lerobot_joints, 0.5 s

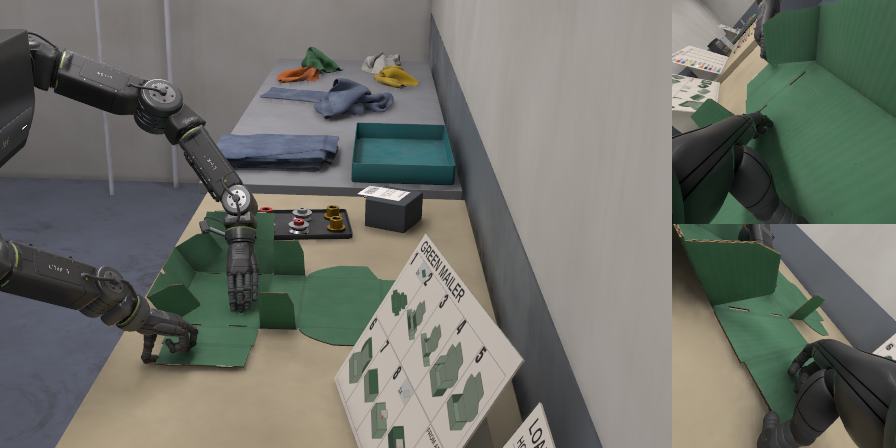R joints 35 66 -80 105 8 -21 60, 441 -259 3, 13 6 -99, 89 43 15, 31, tips 15 9 91, 13 68 91, 6 36 62, -8 34 56, -17 33 50. L joints 72 10 -121 53 -34 32 100, 535 -9 -3, 1 -2 -100, -6 100 -2, 81, tips 12 32 88, 18 -110 89, 3 -112 90, -10 -111 87, -26 -104 71. Torso joints 792. Base. Camera 678 -1642 787, 4 93 -36, 100 -3 2
{"right_j1.pos": 34.6, "right_j2.pos": 66.3, "right_j3.pos": -79.6, "right_j4.pos": 105.1, "right_j5.pos": 8.2, "right_j6.pos": -21.1, "right_j7.pos": 60.2, "right_grip.pos": 38, "right_thumb_x.pos": 15.4, "right_thumb_y.pos": 8.9, "right_thumb_z.pos": 90.9, "right_index_x.pos": 13.3, "right_index_y.pos": 68.2, "right_index_z.pos": 91.1, "right_middle_x.pos": 5.6, "right_middle_y.pos": 36.3, "right_middle_z.pos": 61.9, "right_ring_x.pos": -8.3, "right_ring_y.pos": 33.6, "right_ring_z.pos": 55.9, "right_little_x.pos": -17.5, "right_little_y.pos": 32.6, "right_little_z.pos": 50.1, "left_j1.pos": 72.1, "left_j2.pos": 10.0, "left_j3.pos": -120.8, "left_j4.pos": 52.5, "left_j5.pos": -34.0, "left_j6.pos": 31.6, "left_j7.pos": 100.0, "left_grip.pos": 100, "left_thumb_x.pos": 12.2, "left_thumb_y.pos": 31.5, "left_thumb_z.pos": 88.2, "left_index_x.pos": 18.1, "left_index_y.pos": -110.3, "left_index_z.pos": 89.3, "left_middle_x.pos": 2.5, "left_middle_y.pos": -111.7, "left_middle_z.pos": 89.8, "left_ring_x.pos": -10.2, "left_ring_y.pos": -111.3, "left_ring_z.pos": 87.2, "left_little_x.pos": -25.6, "left_little_y.pos": -104.4, "left_little_z.pos": 70.8, "t1.pos": 791.9, "forward.pos": 0.0, "left.pos": 0.0, "turn_left.pos": 0.0}

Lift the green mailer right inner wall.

{"right_j1.pos": 9.7, "right_j2.pos": 65.6, "right_j3.pos": -53.3, "right_j4.pos": 106.5, "right_j5.pos": -23.7, "right_j6.pos": -13.2, "right_j7.pos": 81.4, "right_grip.pos": 33, "right_thumb_x.pos": 11.1, "right_thumb_y.pos": 12.0, "right_thumb_z.pos": 89.9, "right_index_x.pos": 13.3, "right_index_y.pos": 68.3, "right_index_z.pos": 91.1, "right_middle_x.pos": 5.6, "right_middle_y.pos": 36.3, "right_middle_z.pos": 62.0, "right_ring_x.pos": -8.4, "right_ring_y.pos": 33.6, "right_ring_z.pos": 56.1, "right_little_x.pos": -17.2, "right_little_y.pos": 32.6, "right_little_z.pos": 50.1, "left_j1.pos": 70.4, "left_j2.pos": 8.6, "left_j3.pos": -120.9, "left_j4.pos": 49.2, "left_j5.pos": -34.1, "left_j6.pos": 33.5, "left_j7.pos": 98.7, "left_grip.pos": 100, "left_thumb_x.pos": 12.4, "left_thumb_y.pos": 20.5, "left_thumb_z.pos": 97.2, "left_index_x.pos": 18.2, "left_index_y.pos": -110.1, "left_index_z.pos": 89.4, "left_middle_x.pos": 8.6, "left_middle_y.pos": -86.6, "left_middle_z.pos": 99.8, "left_ring_x.pos": -10.2, "left_ring_y.pos": -111.3, "left_ring_z.pos": 87.2, "left_little_x.pos": -26.0, "left_little_y.pos": -105.1, "left_little_z.pos": 70.3, "t1.pos": 790.4, "forward.pos": 0.2, "left.pos": 0.1, "turn_left.pos": 0.0}
